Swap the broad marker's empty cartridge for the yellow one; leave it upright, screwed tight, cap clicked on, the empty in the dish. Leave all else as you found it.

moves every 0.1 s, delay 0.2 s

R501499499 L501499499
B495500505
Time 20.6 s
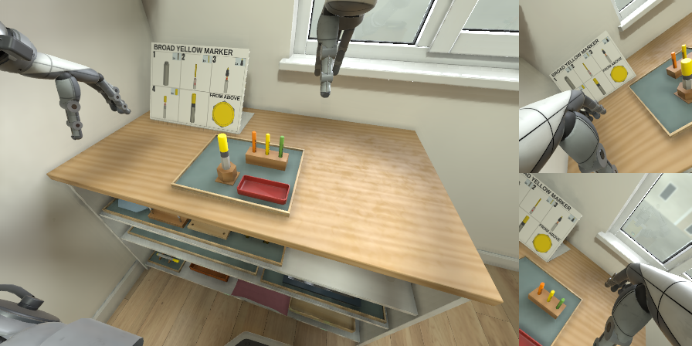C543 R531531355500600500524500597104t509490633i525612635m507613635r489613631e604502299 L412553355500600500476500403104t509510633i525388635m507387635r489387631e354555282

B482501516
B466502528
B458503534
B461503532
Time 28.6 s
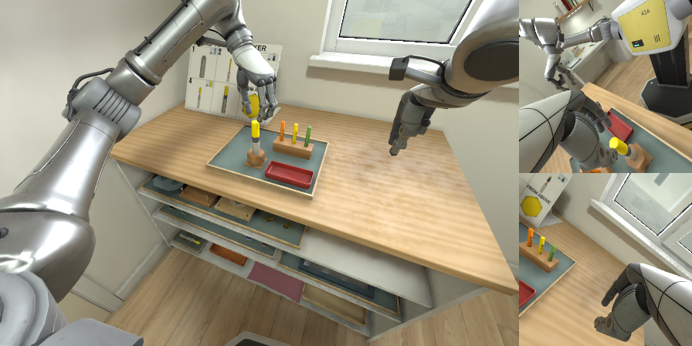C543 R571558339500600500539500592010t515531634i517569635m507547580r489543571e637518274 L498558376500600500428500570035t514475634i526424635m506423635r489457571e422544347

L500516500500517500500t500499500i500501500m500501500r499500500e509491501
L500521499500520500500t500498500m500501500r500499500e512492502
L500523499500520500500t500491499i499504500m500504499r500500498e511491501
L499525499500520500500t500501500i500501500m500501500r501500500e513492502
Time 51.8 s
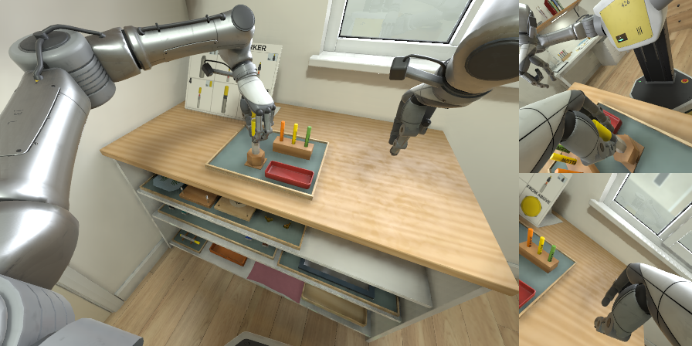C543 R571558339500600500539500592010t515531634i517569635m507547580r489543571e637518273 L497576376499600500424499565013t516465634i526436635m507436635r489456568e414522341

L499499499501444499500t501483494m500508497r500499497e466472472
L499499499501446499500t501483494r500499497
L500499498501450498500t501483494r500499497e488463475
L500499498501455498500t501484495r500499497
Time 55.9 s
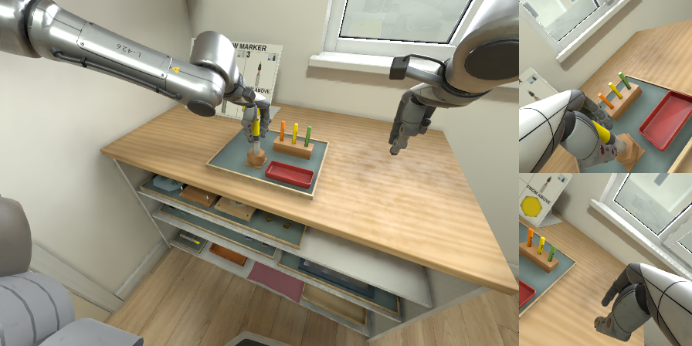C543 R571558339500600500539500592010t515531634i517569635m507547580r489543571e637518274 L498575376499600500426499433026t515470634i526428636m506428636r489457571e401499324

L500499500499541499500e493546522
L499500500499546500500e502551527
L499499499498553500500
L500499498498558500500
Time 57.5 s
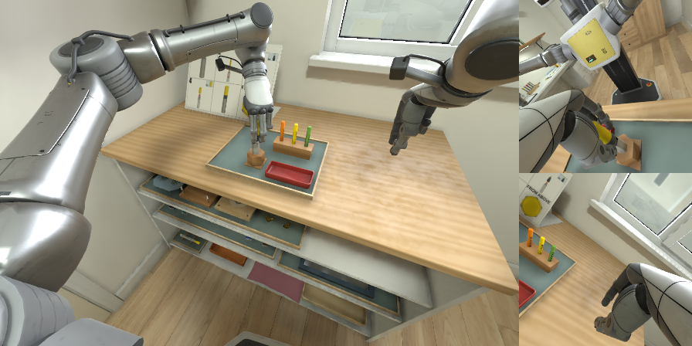C543 R571558339500600500539500592010t515531634i517569635m507547580r489543571e637518274 L497575376500600500476500597026t515470634i526429636m506428636r489457571e430527346

L500499499500498500500t501495500i500507500m500506500
L500500499500498500500t500501500i500507500m500506500
L500500499500497500500t500497499i499503499m500502499
L500499499500495500500t501489497i499504498m500503498r500499498
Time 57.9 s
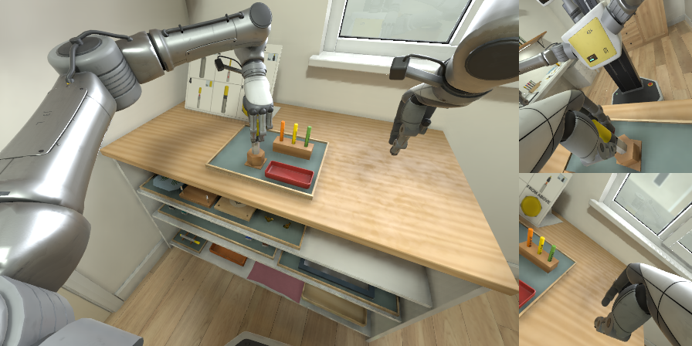C543 R571558339500600500539500592010t515531634i517569635m507547580r489543571e637518274 L498575376500600500474500596016t516467635i526436636m507434636r489457571e429527346

L500499499500485500500t502481494i498505497m499505497r500500497
L499499499500473500500t502481494i498508497m499507497r500500497e478495494
L499499498500458500500t502482495i498509497m499508497r500500497
L499499498501448500500t501483495r500500497e454487482
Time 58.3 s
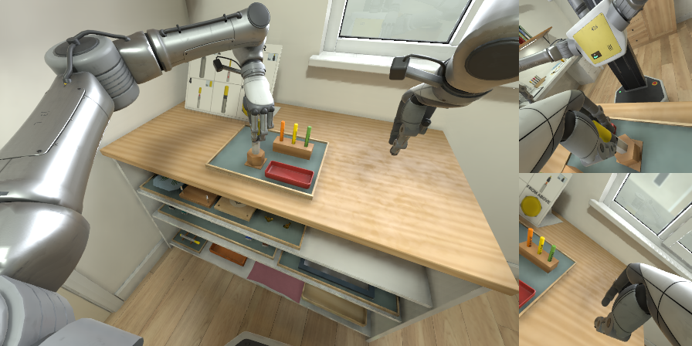C543 R571558339500600500539500592010t515531634i517569635m507547580r489543571e637517273 L498575376500600500460500591013t516465634i526436636m507435635r489456569e424526345

L499499499501443499500t501483495r500500497
L499498499501442499500t501483495r500500497e456477473
L499499499500443498500t501483495r500499497
L500499499501445499500t501483495r500499497e474468472
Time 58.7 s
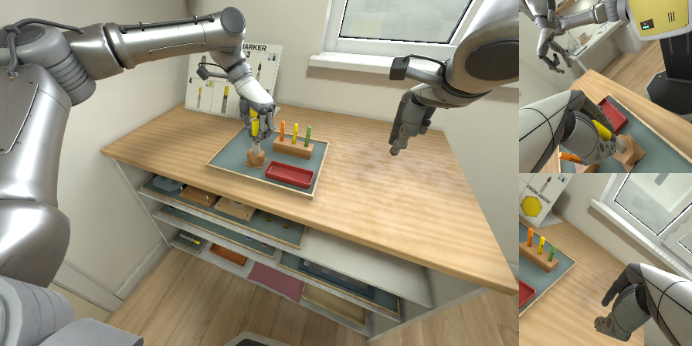C543 R571558339500600500539500592010t515531634i517569635m507547580r489543571e637518274 L498575376499600500409499542013t516465634i526436636m506436635r489456566e406518336

L500499498501449499500t501483495r500499497e487463475
L500499498501455499500t501483495r500499498
L500499498501458499500t501483494r500499498e502474486
L500499498501457499500t501483494r500498499
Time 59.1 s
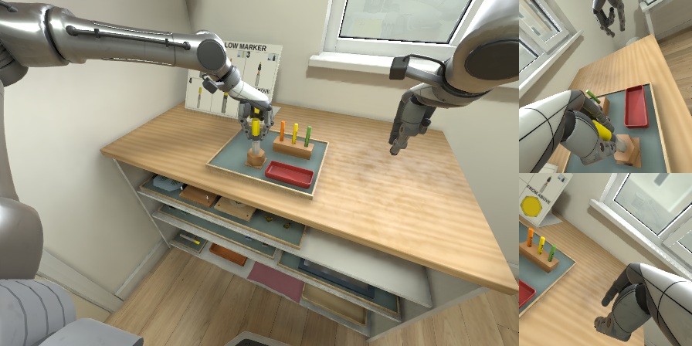C543 R571558339500600500539500592010t515531634i517569635m507547580r489543571e637518274 L498575376499600499405498469013t516465634i526436636m506436635r489455562e399505326

L501499498502455499500t501483494e511487499
L501499498502452500500t500483495
L501499499501447500500t500483495e532487510
L501499499501443500500t500484495
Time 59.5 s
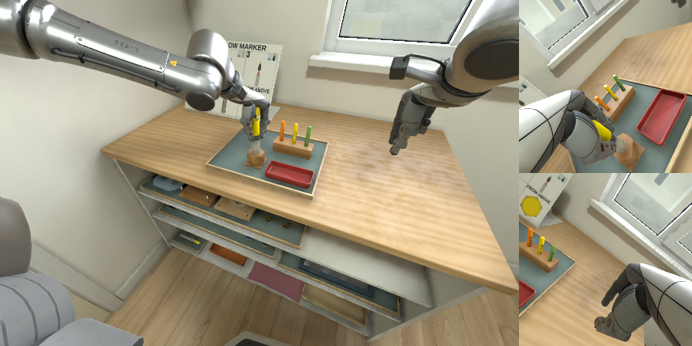C543 R571558339500600500539500592010t515531634i517569635m507547580r489543571e637518274 L498575376500600499440499420013t516465634i526436636m506436635r489453560e403499325

L501498499501442501500t500483495e556481512
L501499500501442502500t500483495
L500499500500441502500t500483495e566485509
L500499499500441502500t500483495
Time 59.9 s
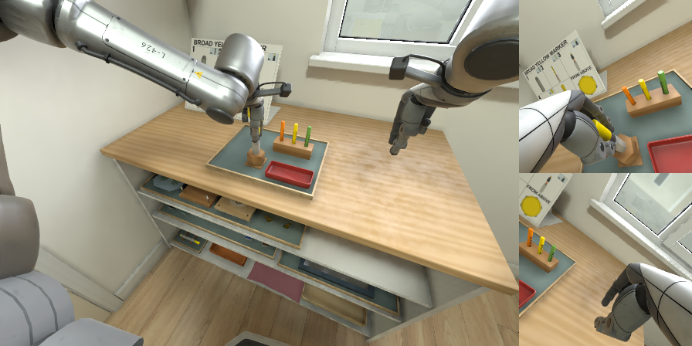C543 R571558339500600500539500592010t515531634i517569635m507547580r489543571e637518274 L498575376501600499514499401013t516465634i526436636m506436635r489453560e422492329

L500498499500441502500t500483494
L500498499500446502500t500483494e553501505
L500499499500455502500t500483494
L500497498500468502500t500484495i498510497
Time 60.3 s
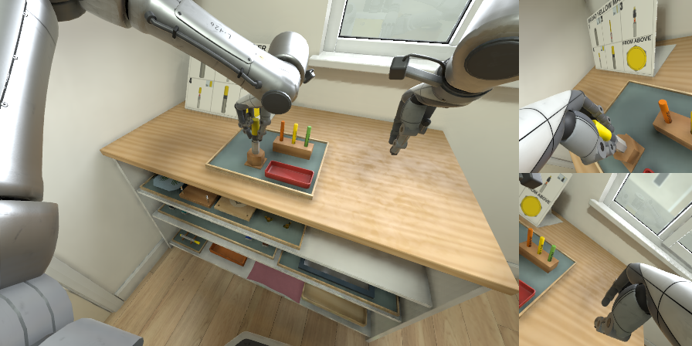C543 R571558339500600500539500592010t515531634i517569635m507547580r489543571e637518274 L498575376501600500582499443012t516464634i526436636m506436635r489453560e443490331

L499495498500483501500t499484495
L499492499t499484495
L498489499t499484495
L499488499t499484495
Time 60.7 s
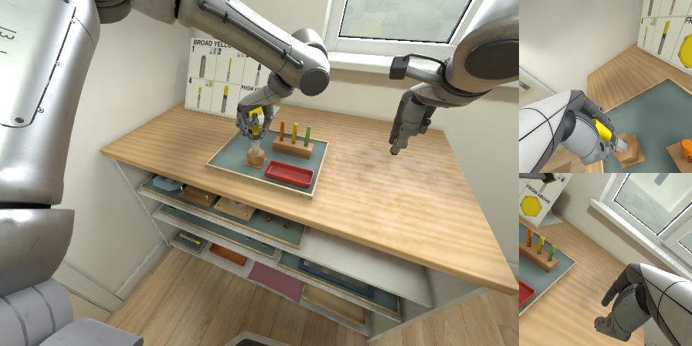C543 R571558339500600500539500592010t515531634i517569635m507547580r489543571e637517274 L498574376500600500598500478012t516464634i526436636m506436635r489453560e450490332

L499487500t499484495i498510496e505493495
L499488500t499484494e507491493
L499490499t499484494m501507497e507491493
L499494498t499484494e506495496
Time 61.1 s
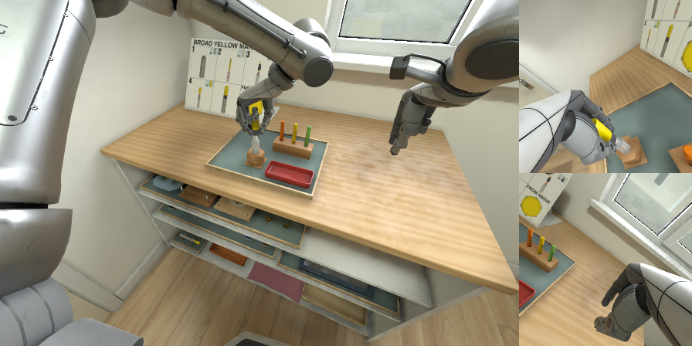C543 R571558339500600500539500592010t515531634i517569635m507547580r489543571e637518274 L498569376500600500598500478012t516465634i526436636m506436635r489453560e451487329

Lt499483495m500506497e505498498
Lt499483495
L499499500t499483495
Lt499483495
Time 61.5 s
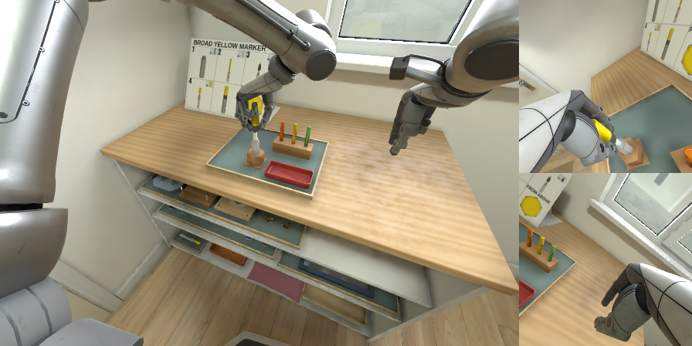C543 R571558339500600500539500592010t515531634i517569635m507547580r489543571e637518274 L498567376500600500598500478013t516465634i526436636m507436635r489453560e452485327

R496499501500500499500 L498498500t499483495
R490500504499498498500 L495496501t499483495
R480501508498496496500 L488493505t498483495
R468502514498493494500 L477491510t498483494
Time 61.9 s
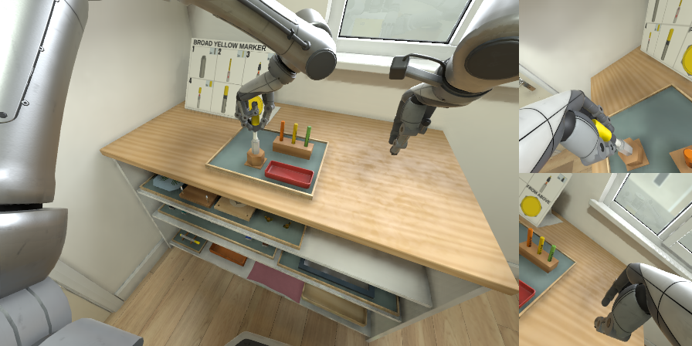C543 R570558340500600500539500592010t515531634i517569635m507547580r489543571e635517276 L497567376500600500598500478013t516465634i526436636m506436635r489453560e451484327

R458502519498491493500 L465492516t498483494
R453503522498490492500 L454495521t498483494
R452503522498489491500 L449497524t498483495
R451504522498489491500 L447498525t498483495e467506501
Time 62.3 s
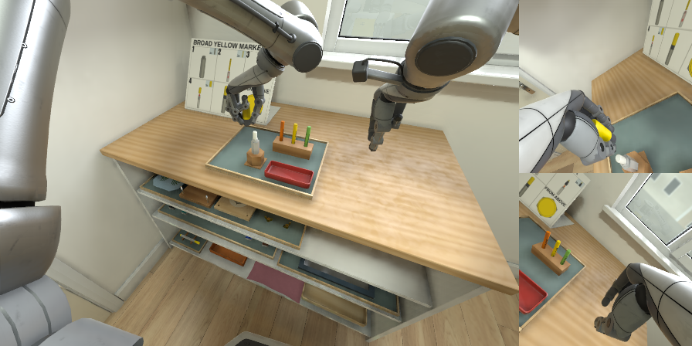C543 R558559346509600497529500596010t515531634i517569635m507547580r489543571e623516291 L487564381500600500598500478013t516465634i526436636m506436635r489453560e441484327

R451503522499489491500 L447498525t498483495
R453504521500489491500 L447497525t498483494
R453504521500488491500 L447497525t498483494
R453504521500488491500 L447498525t498483494
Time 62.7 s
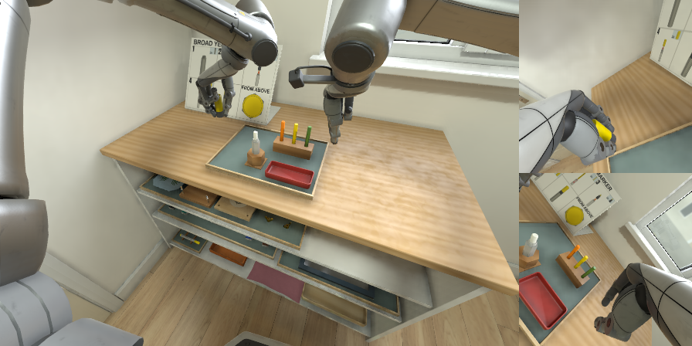C543 R539561355522597496514501599010t515531634i517569635m507547580r489543571e603513305 L466563392500600499598499478013t516465634i526436636m506436635r489453560e427487327

R453504521501489491500 L449498525t498484495e478510500
R453504521501489491500 L450498524t498484495e482510501
R455504520502489492500 L458497520t498484495e486509501
R459505518502490493500 L470498514t497483495
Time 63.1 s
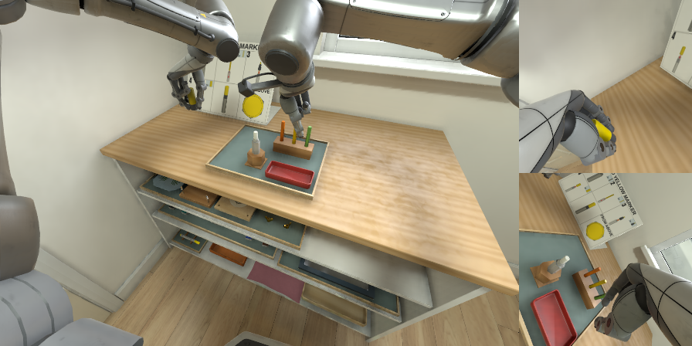C543 R520563365536593500499501600010t515531634i517569635m507547580r489543571e582512313 L445563403501600499598499478013t516465634i526436636m506436635r489453560e417491326

R464506517502491494500 L484498508t497483495
R469507514502492494500 L494498503t497483495
R475507511502493495500 Lt497483494
R483504507502495497500 Lt497483494
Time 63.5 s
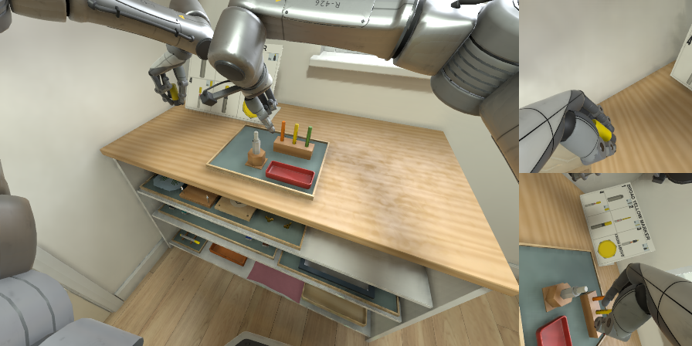C543 R504565373546589506485501599011t515531634i517569635m507547580r489543571e565513316 L434563408500600499598499478013t516465634i526436636m506436635r489453560e414493326

R491502504501497499500 Lt497483494
Lt497483494
Lt497483495
R501499499 Lt497483495
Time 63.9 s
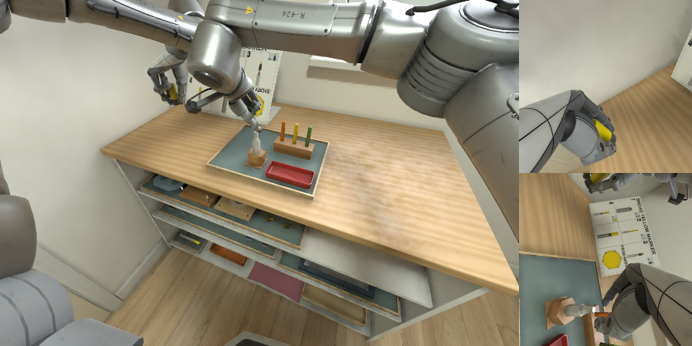C543 R497567376549587510479501598010t515531634i517569635m507547580r489543571e560514316 L433563408500600500598500478012t516465634i526436636m506436635r489453560e414493326

Lt497483495
Lt497483494
Lt497483494
R502499499 Lt497483494
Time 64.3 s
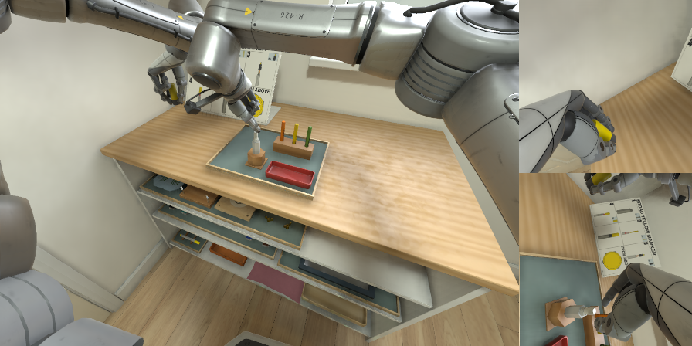C543 R497567376549587510479500598010t515531634i517569635m507547580r489543571e560514316 L433563408500600500598500478013t516465634i526436636m506436635r489453560e414493326

L502498498t497483494
Lt496483494
Lt496483494
L500499499t496483494
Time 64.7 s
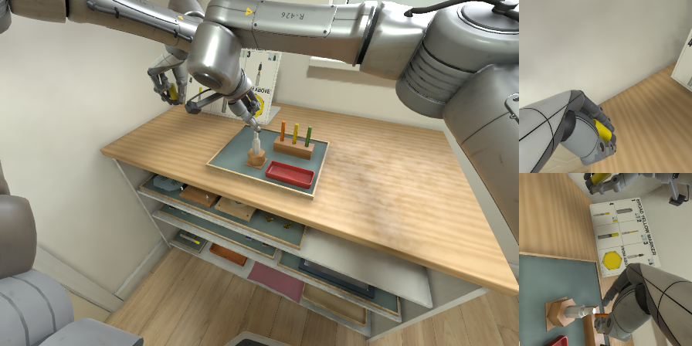C543 R497567376549587510479500598010t515531634i517569635m507547580r489543571e560514316 L434563408500600500598500478012t516465634i526436636m506436635r489453560e414493326

Lt496483494m500506498
R501502499 Lt496483494
R501506499 Lt496483495
R500512499 Lt496484494
R500515498 Lt496484494
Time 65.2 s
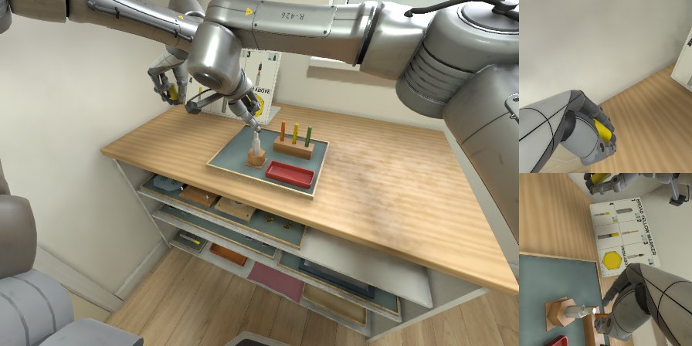C543 R497568376549587510479500598010t515531634i517569635m507547580r489543571e560515317 L434563408500600500598500478013t516464634i526436636m506435635r489453560e414493326

R500514498 Lt496484494
R501510499 Lt496484495
R501505499 Lt496484495
Lt496484495
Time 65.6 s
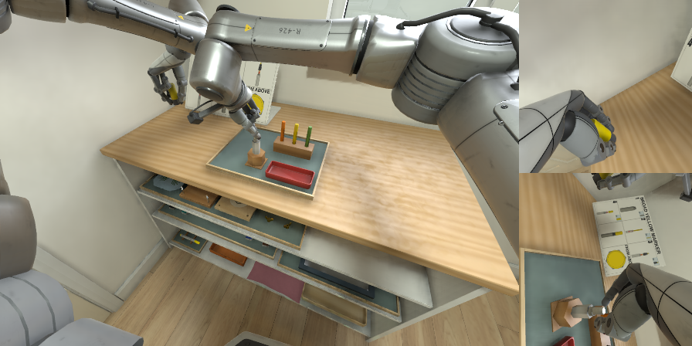C543 R497574376549587510479500598010t515531634i517569635m507547580r489543571e560518318 L434563408500600500598500478013t516465634i526436636m506436635r489453560e414493326

Lt496484495
Lt496484495
Rt500501500i500499500 Lt495484495
R501500499t501505500i500496500 Lt495484495
Lt495483495
Ri500496500 Lt495483495
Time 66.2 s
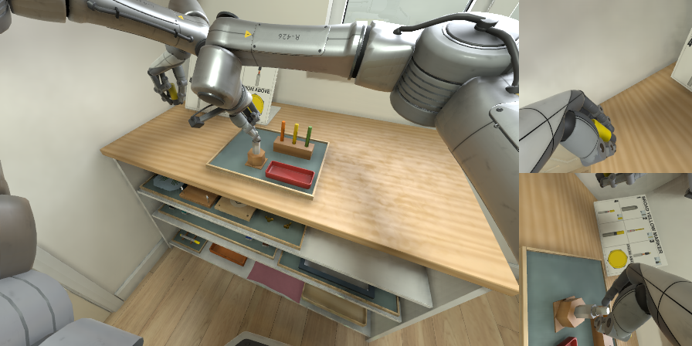C543 R497575376549587510479500598010t515532634i517568635m507547580r489543571e560518318 L434563408500600500598500478013t516465634i526436636m506436635r489453560e414493326

Rt500503500i500496500 Lt495483494
Rt500503500i500496500 Lt495484494
Rt501503500i501495500 Lt495484494
Rt500501499i500498499 Lt495484494
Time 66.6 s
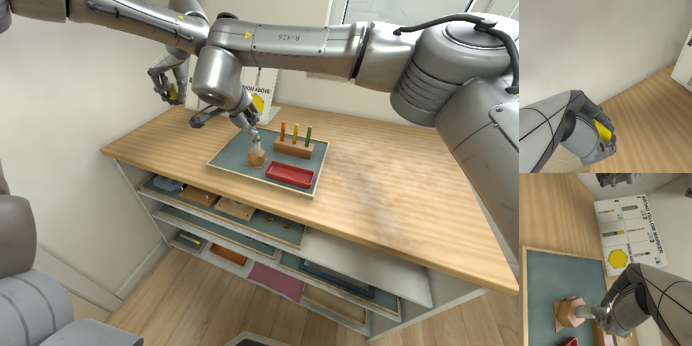C543 R497575376549587510479500598002t516537634i517563636m507547580r489543571e560518318 L434563408500600500598500478013t516465634i526436636m506436635r489453560e414493326

Rt500506498i501494498m500500498r500500498 Lt495484495
Rt501510497i502491496m500500496r500500497 Lt495484495
Rt501511497i502490497r500500497 Lt495484495
R500495499t501511497m500500497r500500497 Lt495484495
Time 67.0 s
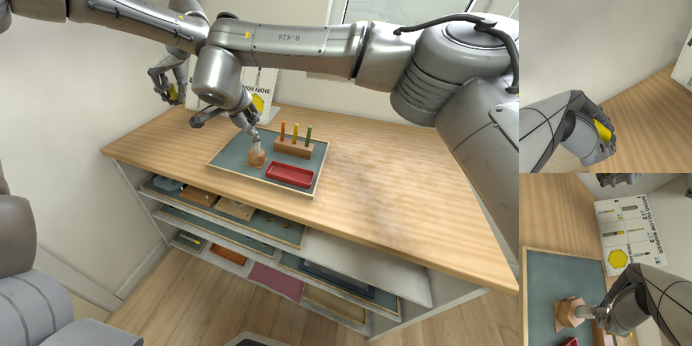C543 R497575376549587510479500598001t516537634i517562635m507547579r489543570e560518318 L434563408500600500598500478013t516465634i526436636m506436635r489453560e414493326

R500491499t501510497i501490497m500500497r500500497 Lt495484495
R500483499t501510497m500500497r500500497 Lt495484495
R501476498t501510497m500500497r500500497 Lt495484495
R501469498t501510497m500500497r500501497e500490496 Lt494484495
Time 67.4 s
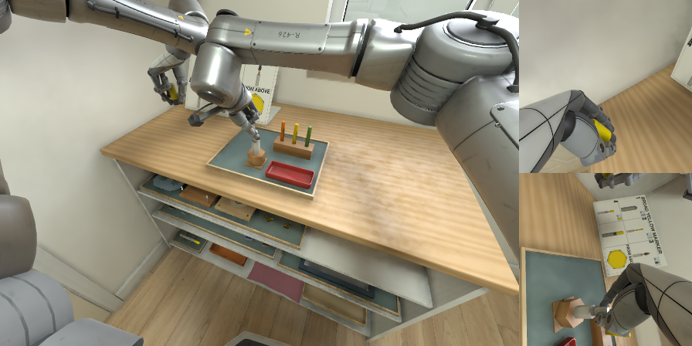C543 R497573376549587510479500598000t517538634i517562635m507548575r489543566e560516317 L434563408500600500598500478013t516465634i526436636m506436635r489453560e414493326

R501464499 Lt494484495
R501464499t501510497m500500497r500501497 Lt494484495
R501465499 Lt494484494
R504476498500501502500t501510497m500500497r500501498 Lt494484494
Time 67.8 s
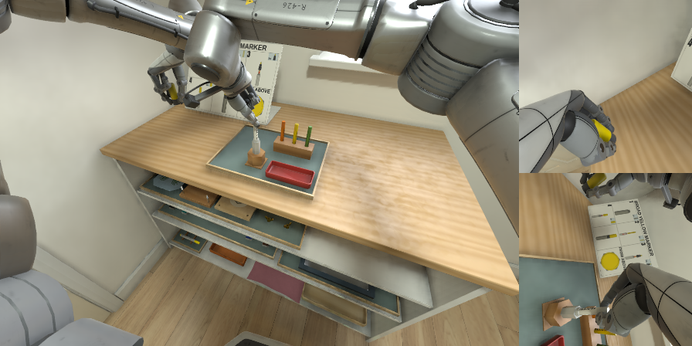C543 R497560376549587510479500598000t517538634i517561635m507548572r489544563e560510315 L434562408500600500598500478013t516465634i526436636m506436635r489453560e414493326

R509488497499503506500 Lt494484495
R517496496498505511500 Lt494484495
R522497496498507515500t501510497m500501499r500501499 Lt494484495
R526497494498508517500 Lt494484495
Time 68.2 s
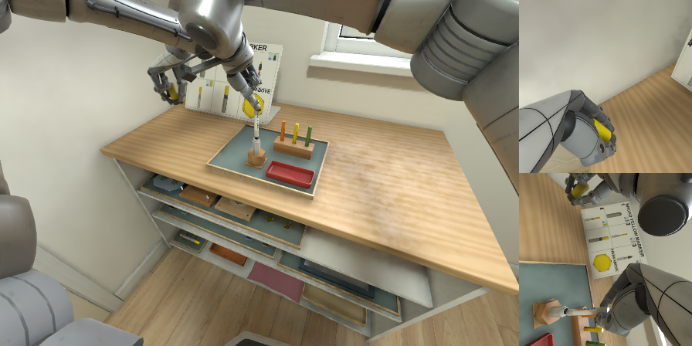C543 R499552375544589508482500598000t517538634i517561635m507548569r489545561e565508314 L434562408500600500598500478013t516465634i526436636m506436635r489453560e414493326

R526497493498508518500 Lt494484495
R526500492498508518500 Lt494484495
R525503492499508518500 Lt494484495
R524509491499508518500 Lt494484495
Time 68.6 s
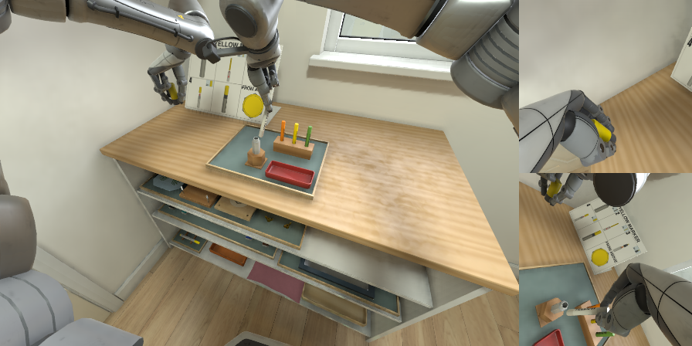C543 R508552373522598502493500600001t517538634i517562635m507549568r489546560e581512313 L434562408500600500598500478013t516465634i526436636m506436635r489453560e414493326

R523514490499508518500e542529495 Lt494484494
R522517490500508519500 Lt494484494
R521519490501508519500 Lt494484495
R520521489501508518500 Lt494484495
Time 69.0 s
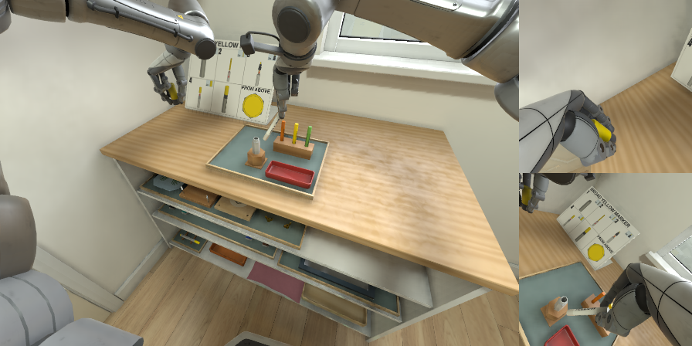C543 R516557370497600500504500600001t517538634i517561635m507549568r489546560e599522310 L434563408500600500598500478013t516465634i526436636m506436635r489453560e414493326

R519523488502508518500 Lt494484495
R518523487502508518500 Lt494484495
R517524487503508518500 Lt494484495
R516524487503508518500 Lt494484495
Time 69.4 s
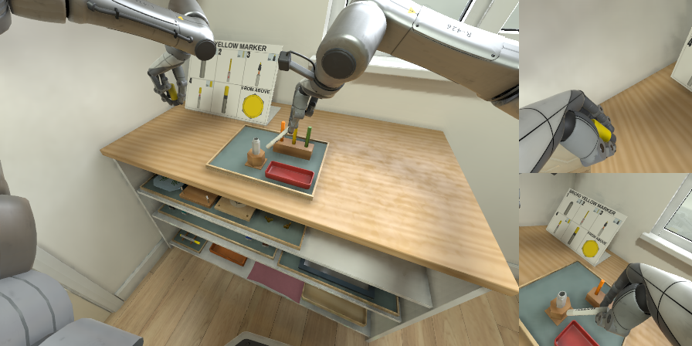C543 R523566366471596505516499599001t517538634i517562635m507549568r489546560e615535303 L433563408500600500598500478013t516465634i526436636m506436635r489453560e413493326

R515526486504508518500 Lt494484495
R514526485505508518500 Lt494484495
R513527485505507518500 Lt494484495
R511527486505507517500 Lt494484495
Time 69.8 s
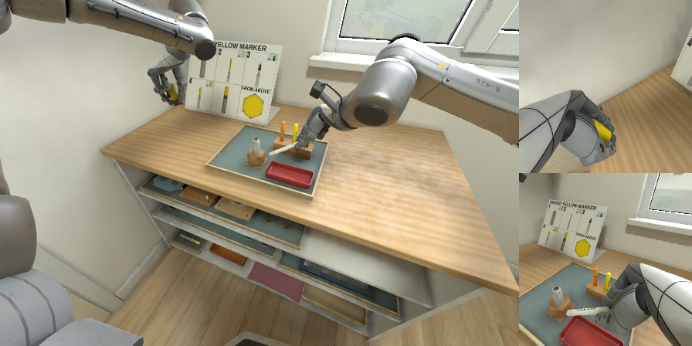C543 R528575361449585515527500596001t517538634i517562635m507549568r489546560e628548294 L433563408500600500598500478013t516465634i526436636m506436635r489453560e413493326

R509527486506507516500 Lt494484495
R506521489505506513500 Lt494484495
R504515491504505510500 Lt494484495
R502507495 Lt494484495
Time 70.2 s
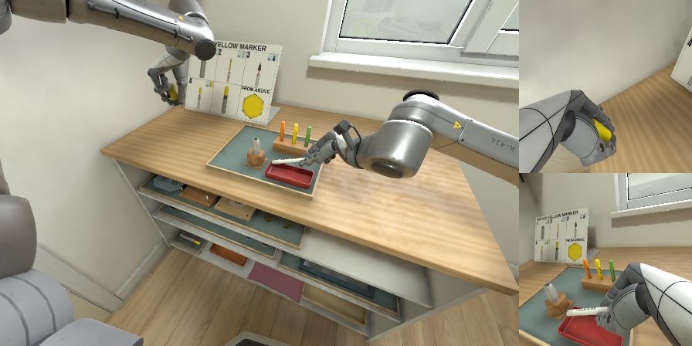C543 R532586356433569527537500593001t517538634i517562635m507549568r489546560e636563283 L433563408500600500598500478013t516465634i526436636m506436635r489453560e413493326

Lt494484495
R500500499500500500500 Lt494484495
Lt494484495
Lt494484495
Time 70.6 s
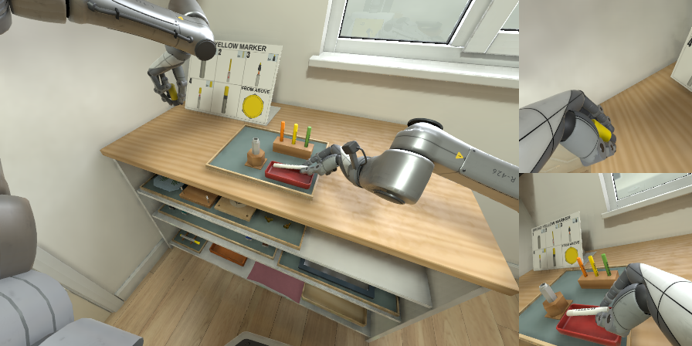C543 R532589355430564531540500592001t517538634i517562635m507549568r489546560e637567281 L433563409500600500598500478013t516465634i526436636m506436635r489453560e413493327

R500503500500500501500 Lt494484495
R499507500501500502500 Lt494484495
R499511500501500502500 Lt494484494
R499512499501500502500 Lt494484494
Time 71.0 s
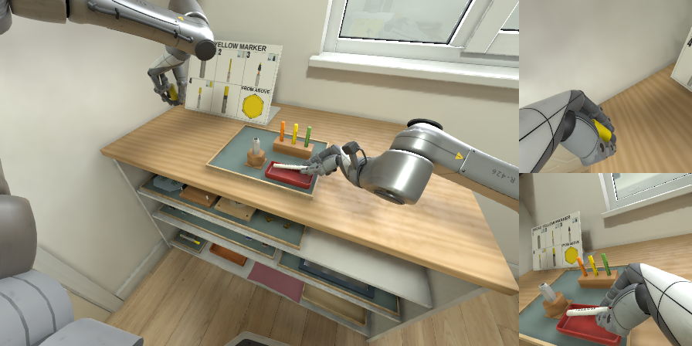C543 R532590355429564530540500592001t517538634i517562635m507549568r489546560e637569281 L433563409500600500598500478013t516465634i526436636m506436635r489453560e413493327

R500510499 Lt494484495m500506497
R500506499 Lt494484495
Lt494484495
R500501499 Lt494484495
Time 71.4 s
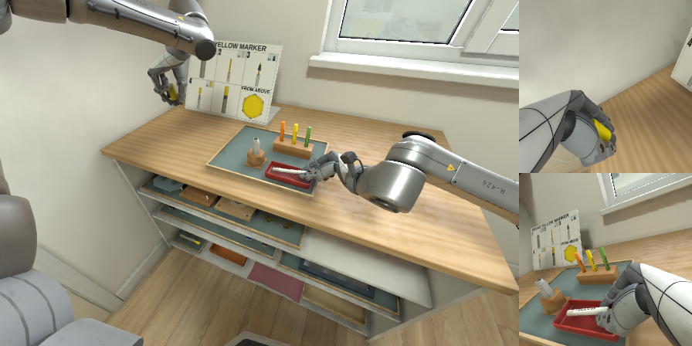C543 R532594356428562531539500592001t517538634i517562635m507549568r489546560e637572279 L433563409500600500598500478013t516465634i526436636m506436635r489453560e413493327

Lt494484495
Lt494484495
Lt494484495
Lt494484495
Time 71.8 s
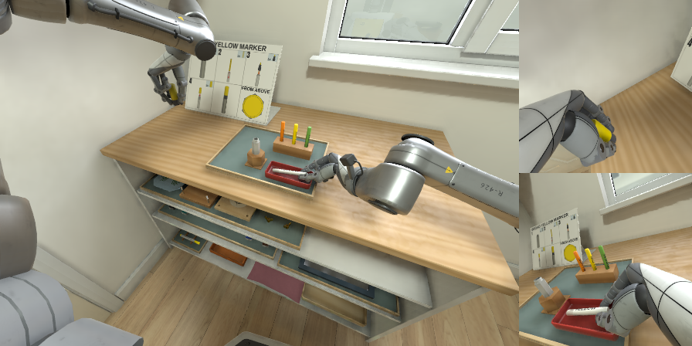C543 R532595356428562531540500592001t517538634i517562635m507549568r489546560e637573279 L433563409500600500598500478013t516465634i526436635m506436635r489453560e413493327

Lt494484495
R499499500 Lt494483495
Lt494483495
Lt494484495
Lt494484494
Lt494484494
Rt500505499i501494498 Lt494484494
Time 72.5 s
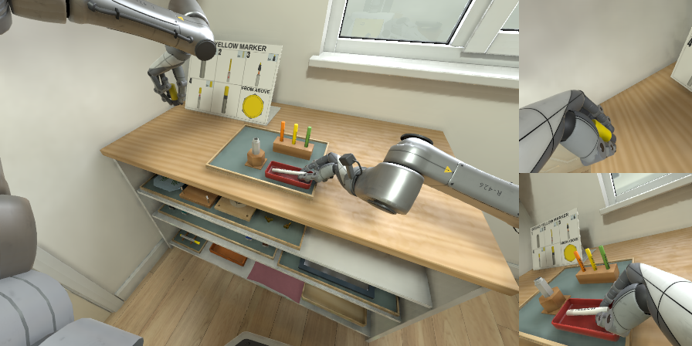C543 R532595356428562531540500592001t517538634i517562635m507549568r489546560e636573279 L433563409500600500598500478013t516465634i526436635m506436635r489453560e413493327

R500498499t500501500i500499500 Lt494484495
R500497499t500499500i500501500 Lt494484495
R500495499 Lt494484495
R500492499500500498500t500499500i500501500 Lt494484495
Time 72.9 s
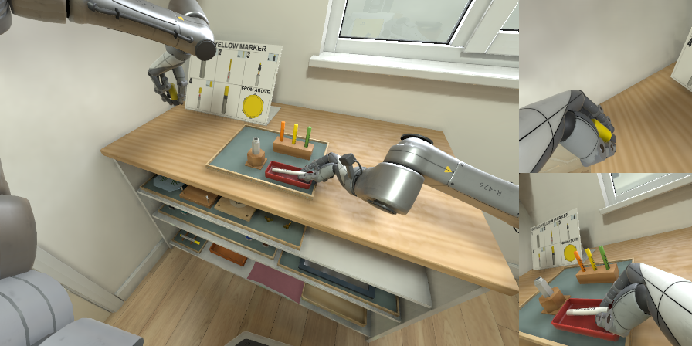C543 R532594356428562531540500592002t516537634i517562636m507549568r489546560e636572280 L433563409500600500598500478013t516465634i526436635m506436635r489453560e413493327

R499487499498500496500i500501500 Lt494484495
R498480500496500492500t499496500i499505500 Lt494484495
R498472503494500486500t499495500i499506500m500498504r500498505 Lt494484495
R497466506493500482500m500499504 Lt494484495
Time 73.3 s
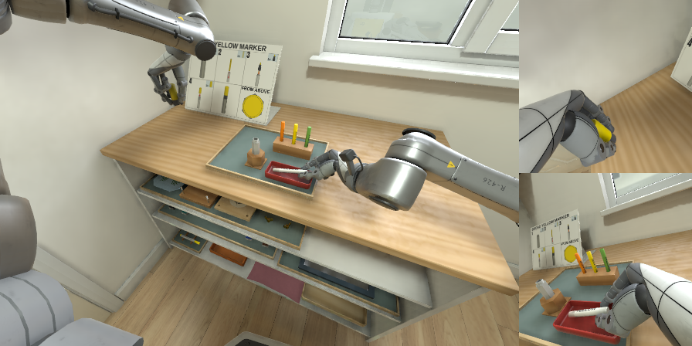C543 R532591356430565530540500592004t516536634i517564636m507549568r489546560e635567283 L433563409500600500598500478013t516465634i526436635m506436635r489453560e413493327

R496465509492500481500t500498500m500499508r500499506 Lt494484495
R496465512492500481500m500500505r500499506 Lt494483495
R496466513492499481500m500500503r500499506 Lt494483495
R496470516492499481500m500500502 Lt494484495
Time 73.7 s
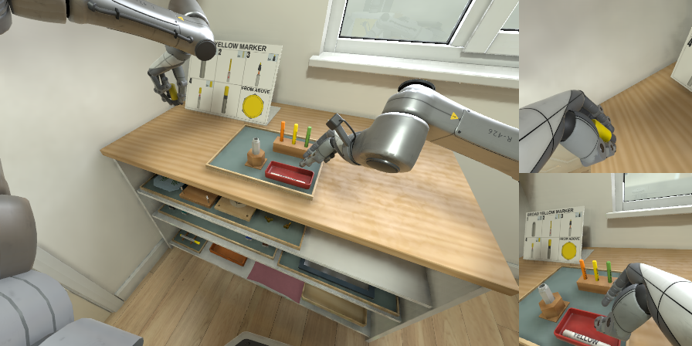C543 R531579359448582523540500592011t515531634i516570636m507547574r489544566e627548295 L433563408500600500598500478013t516465634i526436635m506436635r489453560e413493327

R496478523492500482500m499500502 Lt494484494
R495486531493500483500m499500502 Lt494484494
R495494539493500484500m500500502 Lt494484494
R495498543494500484500m500500502 Lt494484495
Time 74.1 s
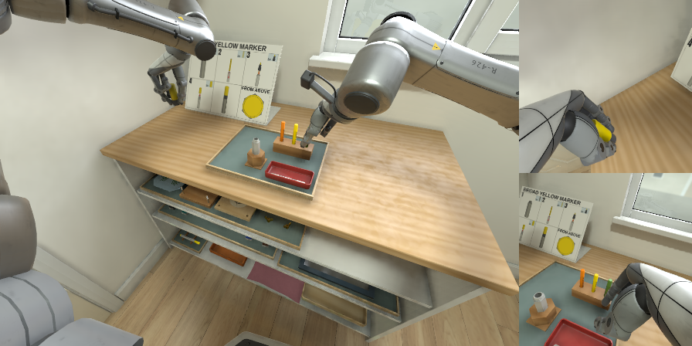C543 R531569366470595512539500592011t515531634i516570636m507547577r489543571e613534305 L433563408500600500598500478013t516465634i526436635m506436635r489453560e413493327

R495500544495500485500m500500502 Lt494484495
R495500538496500486500m500500502 Lt494484495
R497500529497501489500 Lt494484495
R498500517499501494500 Lt494484495
